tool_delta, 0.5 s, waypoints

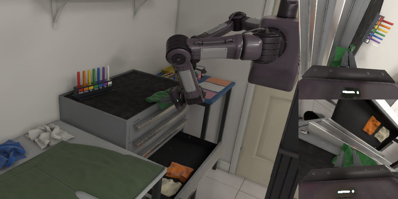R 226 554 1484, -21 98 1, 9 3 -100, 24. L 109 554 1308, -71 43 55, -53 -85 -2, 2. Base. Camera 1545, 3 39 92, 100 -7 0

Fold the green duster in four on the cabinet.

R495500485499500497497 L500500500500500500498 B500500500
